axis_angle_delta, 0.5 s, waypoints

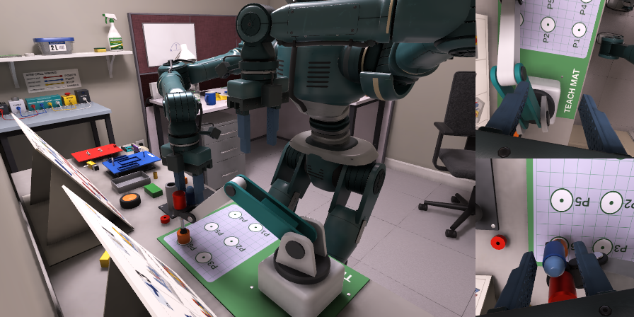R 494 -18 111, 0 1 -100, -27 96 1, 43. L 420 136 260, 1 0 -100, -100 7 -1, 56. Base. Camera 803 519 452, -60 -70 -38, -75 66 -3

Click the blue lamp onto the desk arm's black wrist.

right position: -0.8 -0.7 6.1; rotation: 0.52 0.85 -0.03 0.3; gripper: 9.0
left position: 0.0 0.0 0.0
